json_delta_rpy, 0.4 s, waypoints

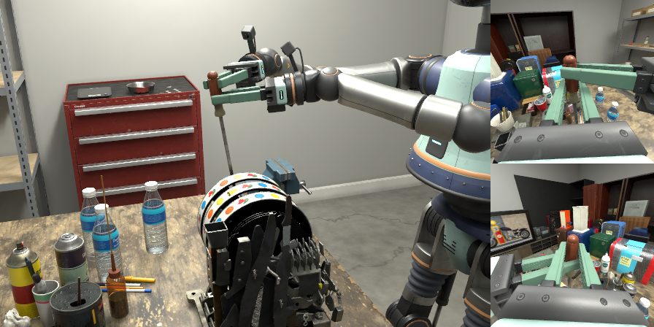R 721 50 1332, 71 70 -3, 69 -71 -14, 24. L 719 55 1303, 95 -29 -10, -29 -96 1, 24. Camera 941 1044 1540, -25 -90 -35, -96 28 -2

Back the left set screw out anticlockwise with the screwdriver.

{"right": {"position": {"x": 0.0, "y": 0.0, "z": -2.0}, "rotation": {"roll": 2.0, "pitch": -0.8, "yaw": 14.1}, "grip": 0.00}, "left": {"position": {"x": -0.6, "y": -2.0, "z": -4.0}, "rotation": {"roll": 2.4, "pitch": -1.1, "yaw": 14.3}, "grip": 0.00}}
